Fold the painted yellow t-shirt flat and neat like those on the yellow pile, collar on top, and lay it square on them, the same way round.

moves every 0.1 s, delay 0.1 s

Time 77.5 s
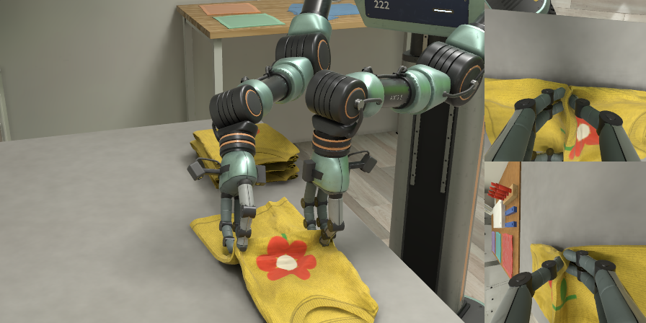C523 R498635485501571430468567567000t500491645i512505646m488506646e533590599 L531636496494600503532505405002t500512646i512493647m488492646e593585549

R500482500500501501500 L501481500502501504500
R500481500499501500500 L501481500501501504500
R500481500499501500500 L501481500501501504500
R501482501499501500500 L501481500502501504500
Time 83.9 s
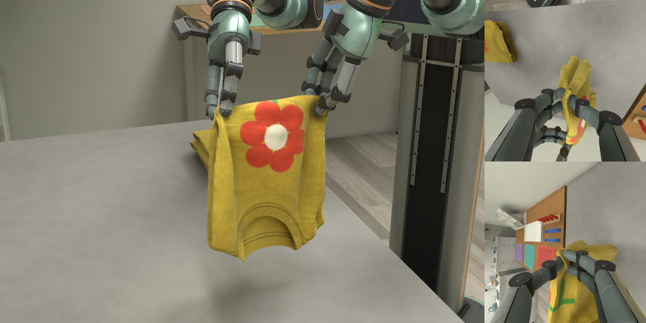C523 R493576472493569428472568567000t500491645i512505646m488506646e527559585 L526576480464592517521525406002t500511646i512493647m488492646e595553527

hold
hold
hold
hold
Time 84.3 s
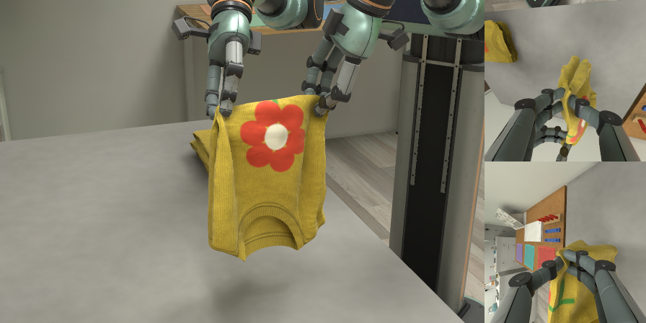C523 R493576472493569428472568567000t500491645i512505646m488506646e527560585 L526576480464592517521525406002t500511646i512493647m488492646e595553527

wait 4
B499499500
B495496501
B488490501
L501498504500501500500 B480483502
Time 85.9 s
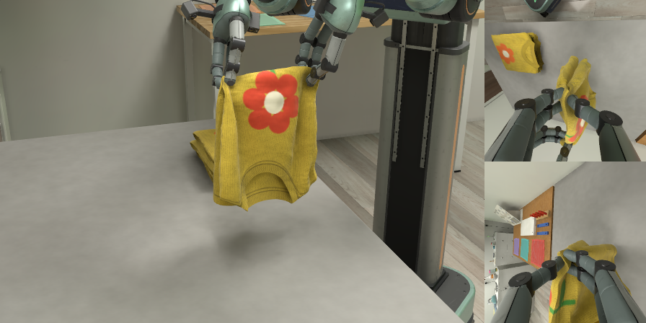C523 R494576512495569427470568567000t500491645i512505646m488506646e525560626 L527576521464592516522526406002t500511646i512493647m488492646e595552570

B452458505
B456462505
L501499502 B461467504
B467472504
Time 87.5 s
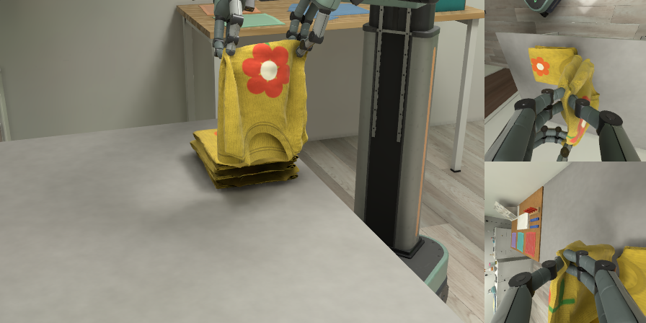C523 R494576555497568427468568566000t500491645i512505646m488506646e521560669 L527576565463592515525525407002t500511646i512493647m488492646e593552615

hold
hold
hold
hold
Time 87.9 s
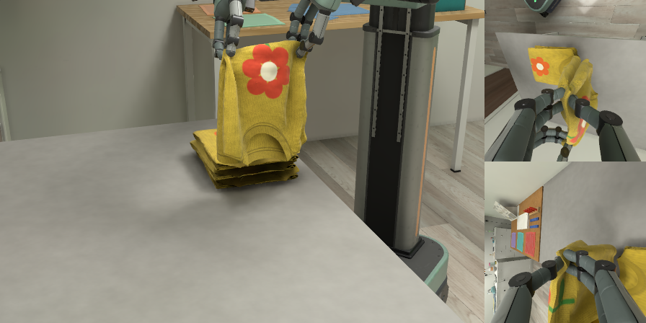C523 R494576554497569427468568566000t500491645i512505646m488506646e521560669 L527576565463592515525526407002t500511646i512493647m488492646e593552615

hold
hold
hold
hold
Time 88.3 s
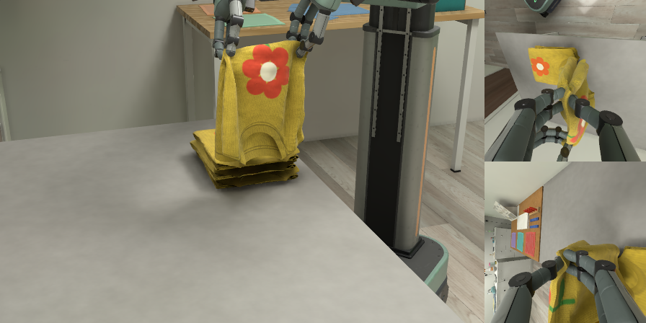C523 R494576554497569427468568566000t500491645i512505646m488506646e521560669 L527576565463592515525526407002t500511646i512493647m488492646e593552615

hold
hold
hold
hold
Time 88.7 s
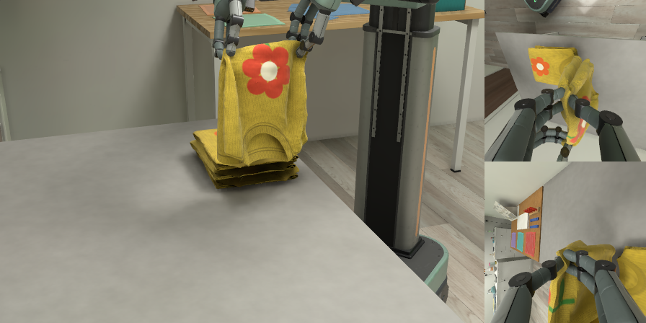C523 R494576554497569427468568566000t500491645i512505646m488506646e521560669 L527576565463592515525526407002t500511646i512493647m488492646e593552615

hold
hold
hold
hold
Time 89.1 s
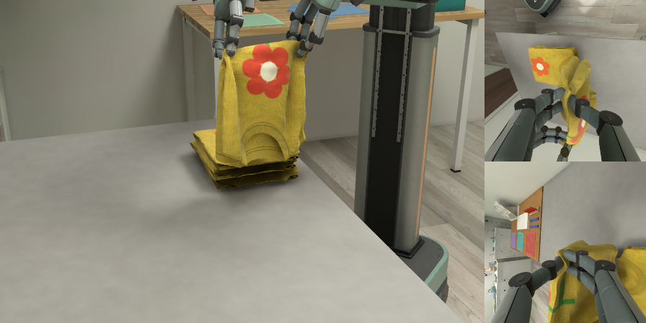C523 R494576554497569427468568566000t500491645i512505646m488506646e521560669 L527576565463592515525526407002t500511646i512493647m488492646e593552615

hold
hold
hold
hold
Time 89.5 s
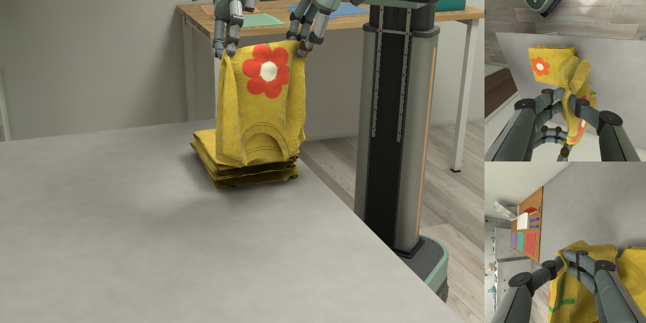C523 R494576554497569427468568566000t500491645i512505646m488506646e521560669 L527576565463592515525526407002t500511646i512493647m488492646e593552615

hold
hold
hold
hold
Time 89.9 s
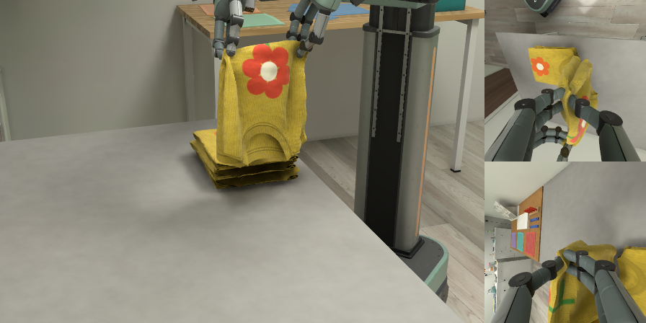C523 R494576554497569427468568566000t500491645i512505646m488506646e521560669 L527576565463592515525526407002t500511646i512493647m488492646e593552615

hold
hold
hold
hold
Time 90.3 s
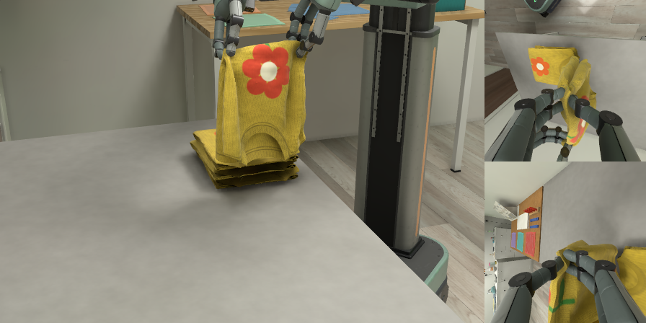C523 R494576554497569427468568566000t500491645i512505646m488506646e521560669 L527576565463592515525526407002t500511646i512493647m488492646e593552615

hold
hold
B502501500
B510504500
B520509500
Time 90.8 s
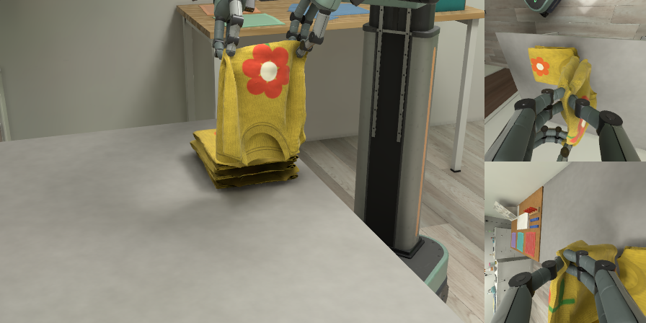C523 R494576554497568427468568566000t500491645i512505646m488506646e521560669 L527576565463592515525526407002t500511646i512493647m488492646e593552615

B527512500
B523510500
B511505500
hold
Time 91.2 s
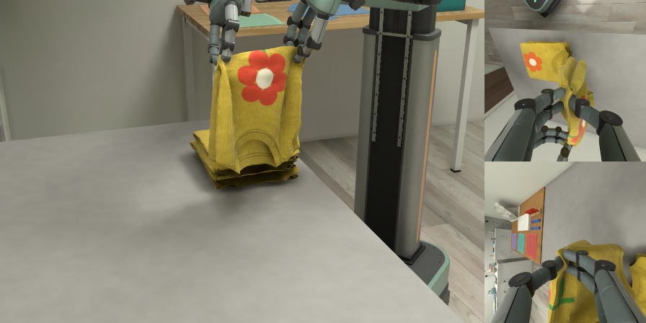C523 R492577543497569428468568566000t500491645i512505646m488506646e519559659 L525577553464592516525526407002t500511646i512493647m488492646e591552604

hold
hold
hold
hold
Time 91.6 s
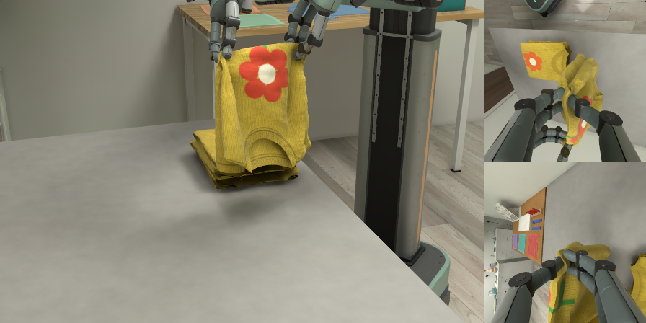C523 R493575545497568427468569565000t500491645i512505646m488506646e520560659 L525575555463592515525525406002t500511646i512493647m488492646e591553604

hold
hold
hold
hold
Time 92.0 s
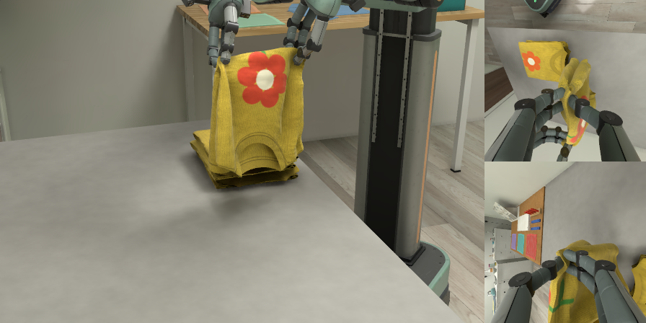C523 R492576543497569427468568566000t500491645i512505646m488506646e519560658 L525576553463592516525526407002t500511646i512493647m488492646e591552604

R503503502 L504503502500500499500
R505509500500499499500 L506508500501500498500
R506510500 L507510500501500498500
R507509501499500499500 L507509501500500498500
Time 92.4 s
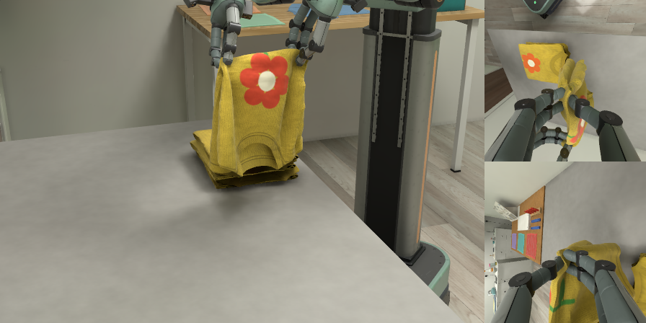C523 R493578543498569427468568566000t500491645i512505646m488506646e520560659 L526578554465592516525526407002t500511646i512493647m488492646e591553604

R508508502499500499500 L507508501500500498500
R507508502500499499500 L507507501501500498500
R506508501500499499500 L507508501501500498500
R506509500 L507509501500500498500
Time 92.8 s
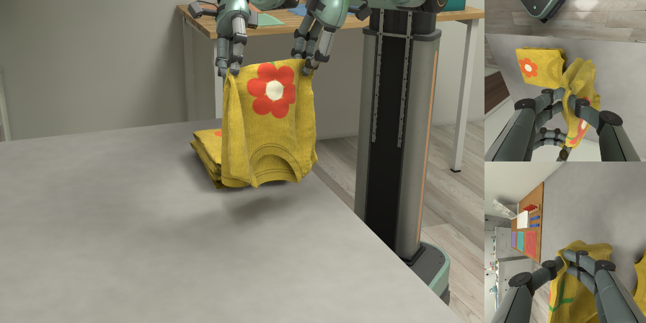C523 R496582543499568427469569565000t500491645i512505646m488506646e522563659 L529582553468593517526526407002t500511646i512493647m488492646e592555604

R506509501499499499500 L507509501500500498500
R506508501 L506508501
R504504502 L504504501500500499500
R502500502
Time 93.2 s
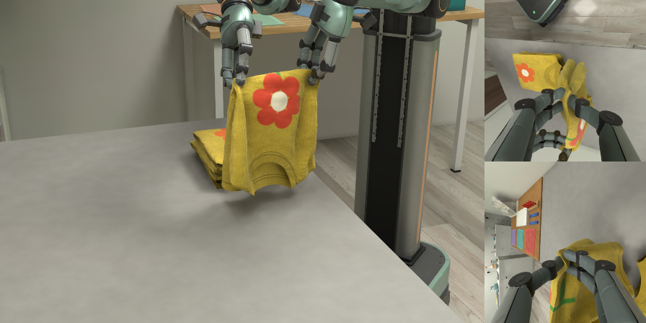C523 R498587542501568427469570564000t500491645i512505646m488506646e523566659 L531586553470594517527526407002t500511646i512493647m488492646e593558604

R501498502500500499500
hold
hold
hold
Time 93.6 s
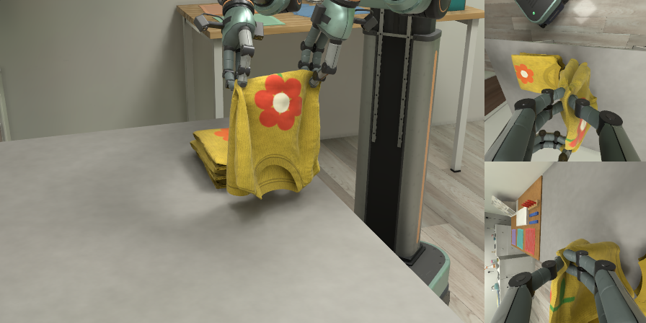C523 R499587542502568427469570564000t500491645i512505646m488506646e523566659 L532587553471594517527525407002t500511646i512493647m488492646e593558604

hold
hold
hold
hold
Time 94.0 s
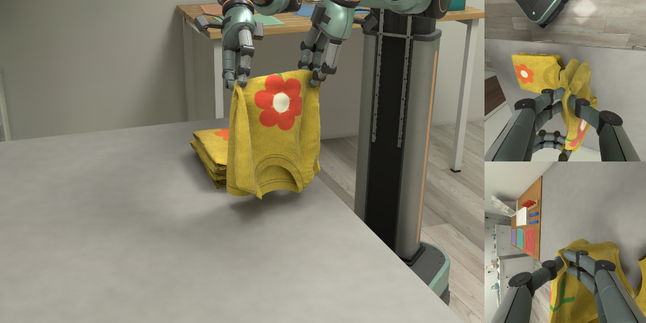C523 R499587542501568427469570564000t500491645i512505646m488506646e523566659 L532587553471594517527525407002t500511646i512493647m488492646e593558604

hold
hold
hold
B499499500
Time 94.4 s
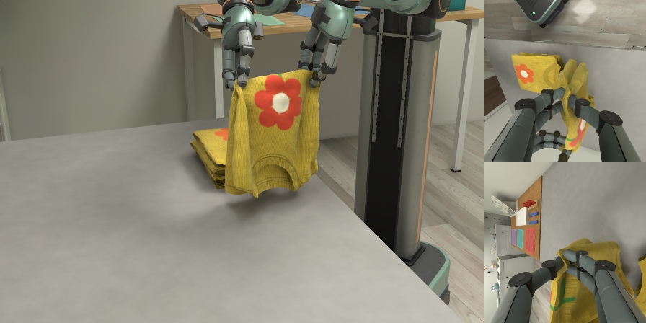C523 R499587542501568427469570564000t500491645i512505646m488506646e523565659 L532587553471594517527525407002t500511646i512493647m488492646e593558604

B498497500
B497496500
B496495500
B495494500
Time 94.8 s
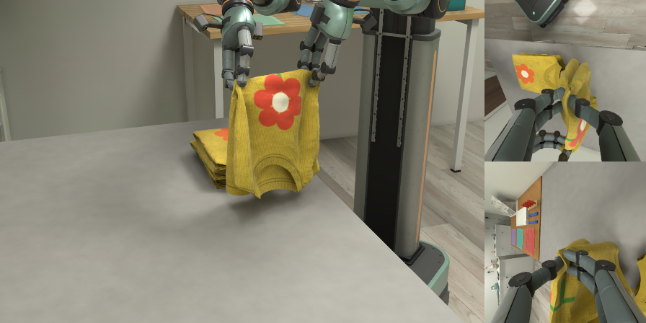C523 R499587543501568427469570564000t500491645i512505646m488506646e523566660 L531587554471594517527525407002t500511646i512493647m488492646e593558605

B495493500
B494492500
R500499502 B493491500
B492490500
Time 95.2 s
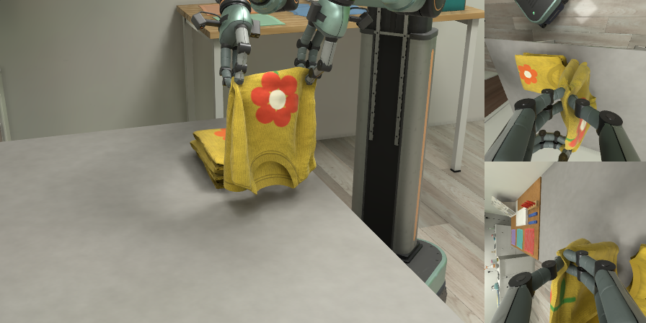C523 R497587547501568427469570564000t500491645i512505646m488506646e521566664 L530587557471594517527525407002t500511646i512493647m488492646e591558609

B492490500
B492489500
B491489500
B490488500
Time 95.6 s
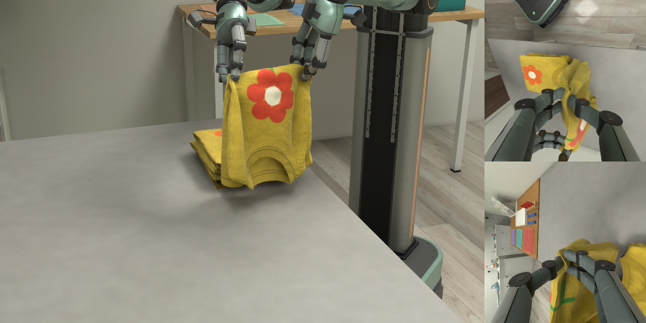C523 R496587553501568427469570564000t500491645i512505646m488506646e520566670 L528587563471594517527525407002t500511646i512493647m488492646e590558614

B490487500
B490487500
B490487500
B490487500
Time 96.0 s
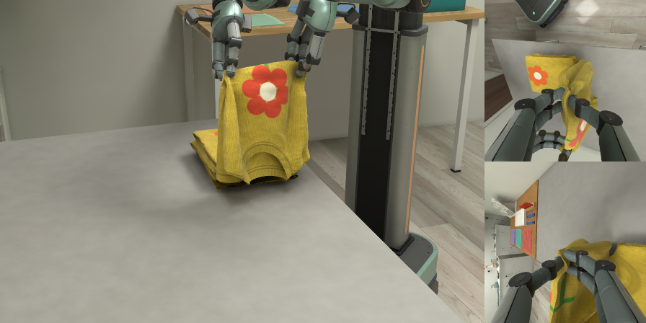C523 R493587559501568427469570564000t500491645i512505646m488506646e517566676 L526587569471594517527525407002t500511646i512493647m488492646e588558621

B490487500
B490488500
B490487500
B491487500
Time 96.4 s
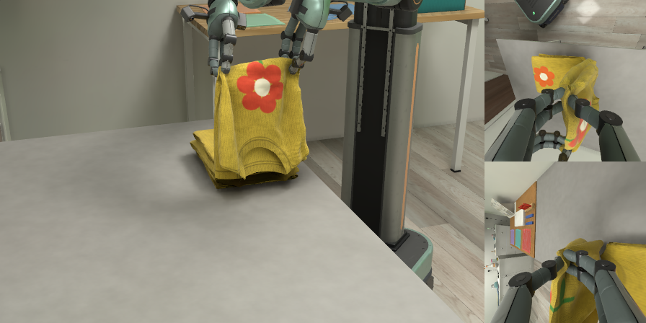C523 R491587566501568427469570564000t500491645i512505646m488506646e515566683 L524587576471594517527525407002t500511646i512493647m488492646e585558628

B491488500
B491489500
B492490500
B492490500
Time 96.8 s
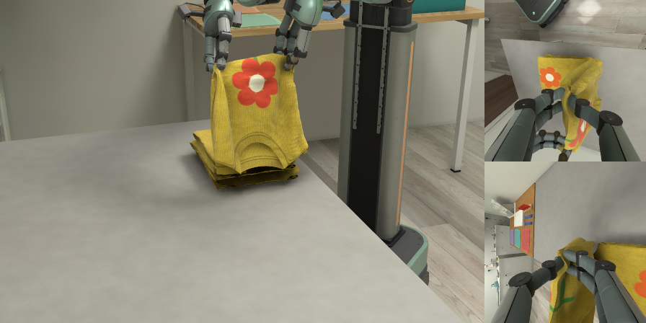C523 R489587573502568427469570564000t500491645i512505646m488506646e513566689 L522587583471594517527525407002t500511646i512493647m488492646e583558634

B493491500
B493491500
B494492500
B495493500
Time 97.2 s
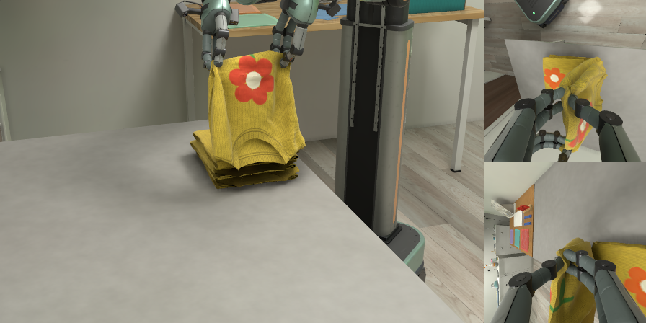C523 R487587577501568427469570564000t500491645i512505646m488506646e511565694 L520587588471594517527525407002t500511646i512493647m488492646e582558639

B496495500
B497496500
B497497500
hold
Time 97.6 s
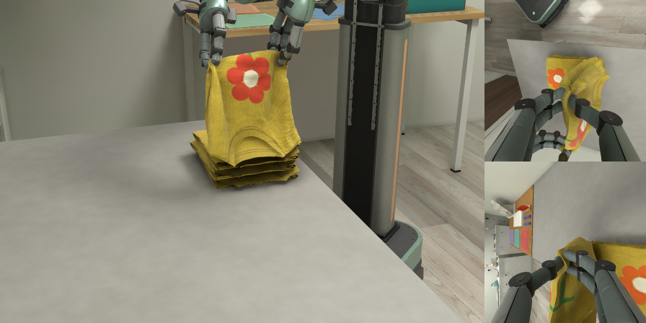C523 R486587580502568427469570564000t500491645i512505646m488506646e510565697 L519587591471594517527525407002t500511646i512493647m488492646e581558642

hold
hold
hold
hold
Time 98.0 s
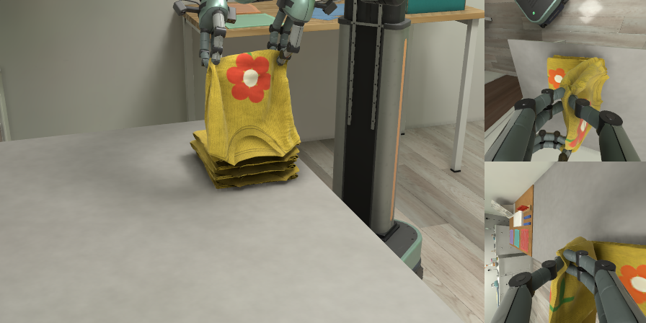C523 R486587581501568427469570564000t500491645i512505646m488506646e510565698 L519587591471594517527525407002t500511646i512493647m488492646e580558643

hold
R500492503 L501492503
R501487502 L501487502
R501484502 L501485502
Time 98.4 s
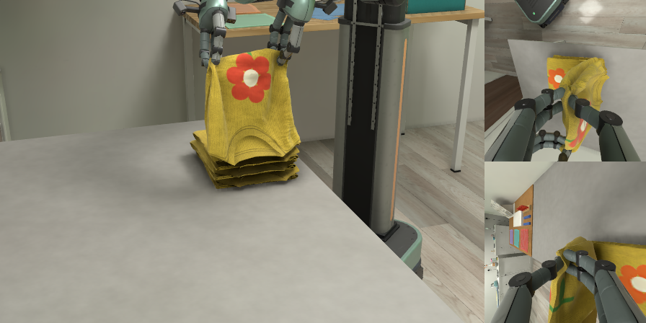C523 R486586581502568427469570564000t500491645i512505646m488506646e510565698 L519586591471594517527525407002t500511646i512493647m488492646e580558642

R501486502 L501485502
R500485502 L501485502
R500486502 L500486502
R500491502 L501491502
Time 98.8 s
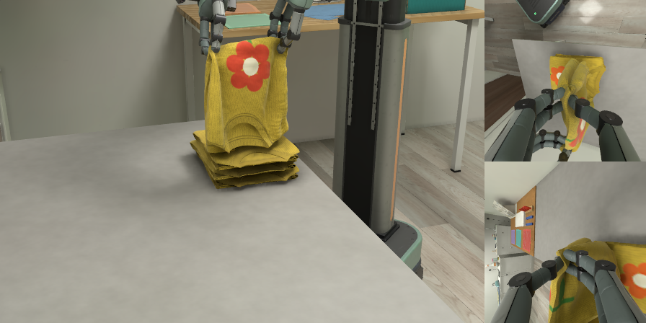C523 R486580581501568427469570564000t500491645i512505646m488506646e510562697 L519580591471594517527525407002t500511646i512493647m488492646e580554642

hold
L501499502
R501498502
hold
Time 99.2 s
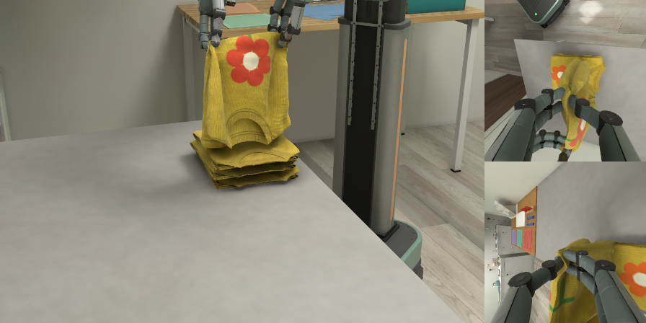C523 R486578581501568427469570564000t500491645i512505646m488506646e510561697 L519578591471594517527525407002t500511646i512493647m488492646e580552641

B506504504
B518511511
B532519518
B540525523
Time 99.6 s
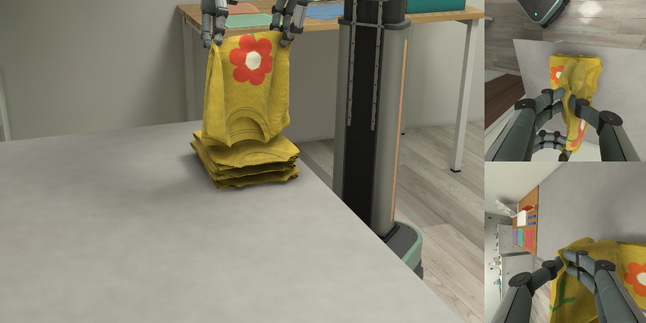C523 R489577578503567426469571563000t500491645i512505646m488506646e510561692 L521577588471594516528525407002t500511646i512493647m488492646e581552638

R501504494 B542527525
B537524523
B529518518
B515510510
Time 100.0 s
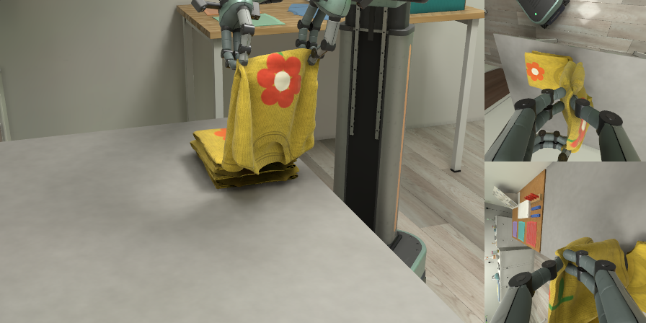C523 R501579547508569428464570562000t500491645i512505646m488506646e514561666 L533579560470594515535526410001t500511646i512493647m488492646e589552617

hold
hold
hold
hold
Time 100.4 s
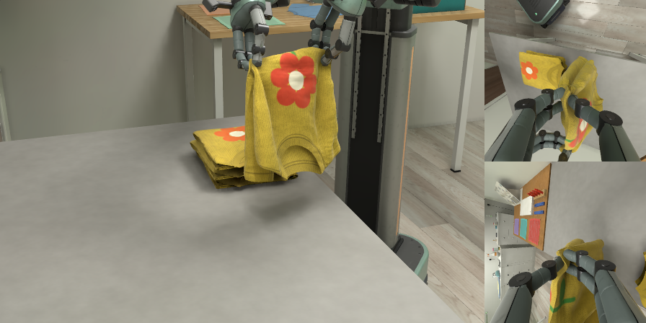C523 R505577543509568427463570561000t500491645i512505646m488506646e516562660 L537577557469594514536525410001t500511646i512493647m488492646e592553613

hold
hold
hold
hold
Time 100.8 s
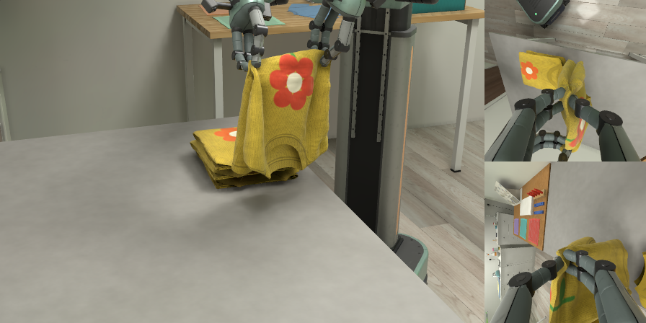C523 R505578542509568427463570561000t500491645i512505646m488506646e516561660 L537578556469594514536526410001t500511646i512493647m488492646e592552613

hold
hold
R499505501500501500500 L499505501500500501500
R497511501 L498511500499501502500
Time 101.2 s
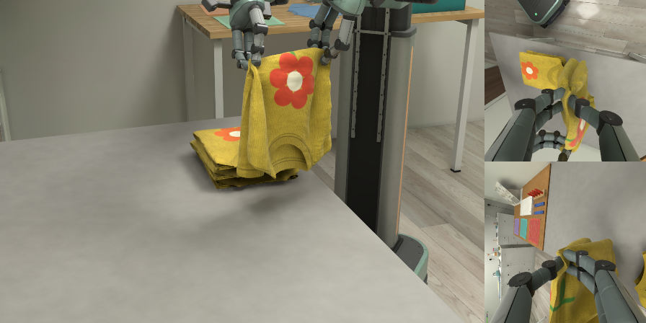C523 R505578543509568427463570561000t500491645i512505646m488506646e516561660 L537578556469594514536525410001t500511646i512493647m488492646e592552612

R496514502500501500500 L498514500499502502500
R496514503500502499500 L498513500499501502500
R497513503 L498513501499501503500
R497512502500502500500 L498513501499501503500
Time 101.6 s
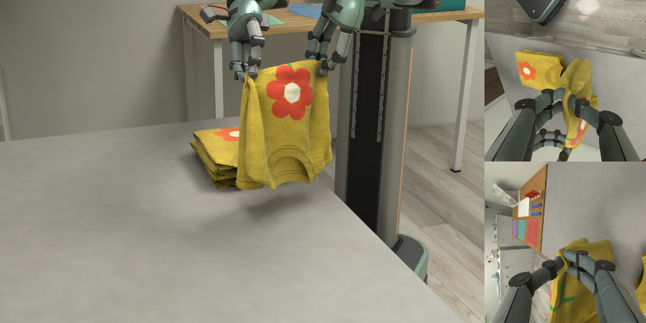C523 R503584543508568427465570562000t500491645i512505646m488506646e516564661 L535584555467593514534525410001t500511646i512493647m488492646e592556613

R497513502500502500500 L498513500499501502500
R497513502500502500500 L498512500499502502500
R496513502 L498513501499502502500
R497511502500501500500 L498512501499501502500
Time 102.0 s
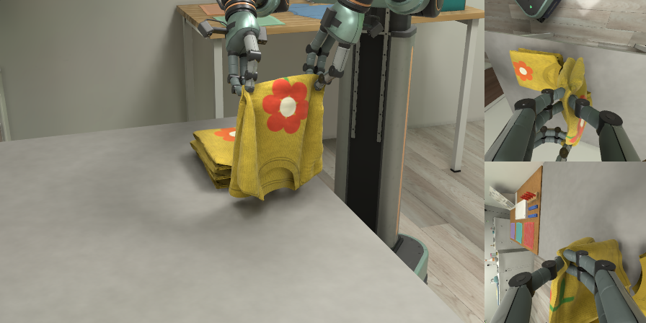C523 R502590543506568427467570563000t500491645i512505646m488506646e516566662 L534590555464592514531526408001t500511646i512493647m488492646e593560614

R499507503 L499506501
hold
R500498502
hold
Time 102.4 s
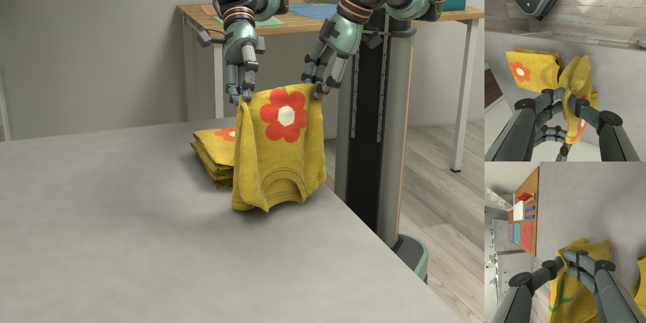C523 R501594543505569427467570564000t500491645i512505646m488506646e516568662 L534593554462592513530526408001t500511646i512493647m488492646e593561614

hold
hold
hold
hold
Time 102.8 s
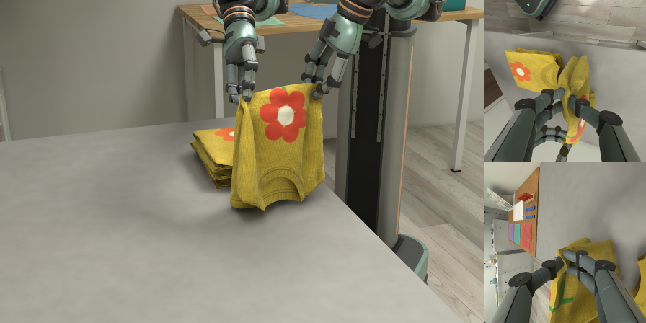C523 R501594543505569427467570564000t500491645i512505646m488506646e516567662 L534593554462592513530525408001t500511646i512493647m488492646e593561614

hold
hold
hold
B499499500
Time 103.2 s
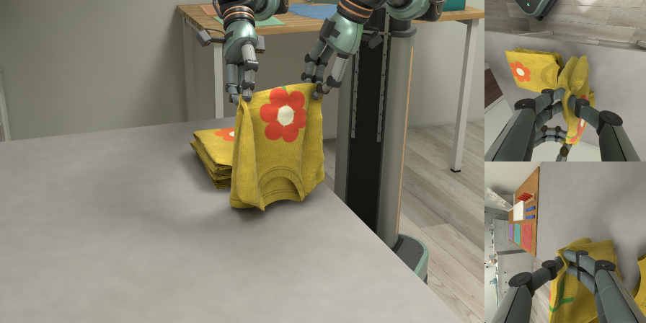C523 R501594543505569427467570564000t500491645i512505646m488506646e516567662 L534593554462592513530525408001t500511646i512493647m488492646e593561614

B498498500
B497496500
B496495500
L500499503 B495494500
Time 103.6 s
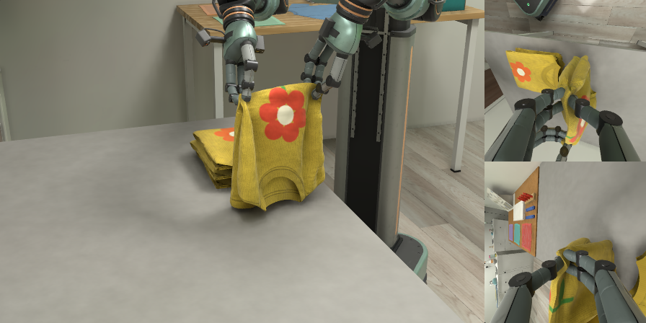C523 R501594544505569427467570564000t500491645i512505646m488506646e515567663 L533593555462592513530526408001t500511646i512493647m488492646e593561615

B494493500
B493492500
B492492500
B491491500
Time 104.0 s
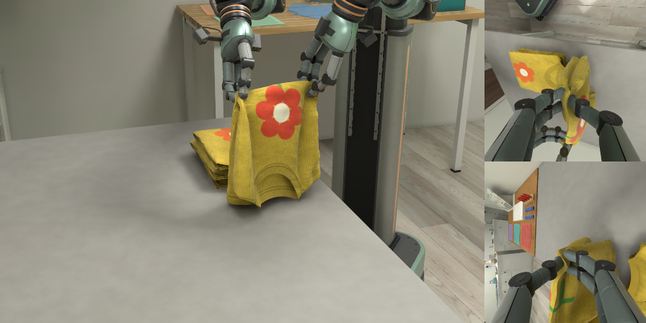C523 R499594547505569427467570564000t500491645i512505646m488506646e514567667 L532594559462592513530526408001t500511646i512493647m488492646e591562619

B491490500
B491489500
B491489500
B490488500
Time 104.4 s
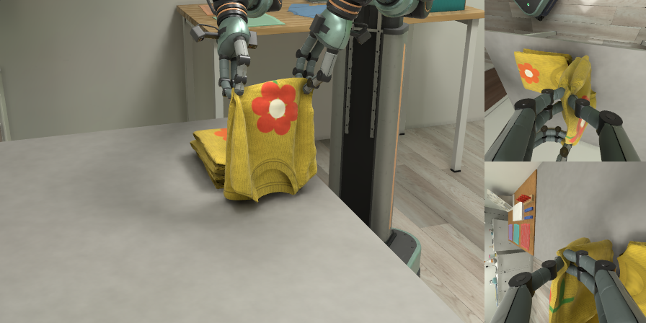C523 R497594553505569427467570563000t500491645i512505646m488506646e512567672 L530593565462592513530526408001t500511646i512493647m488492646e590562624

B489488500
B489488500
B489488500
B489487500
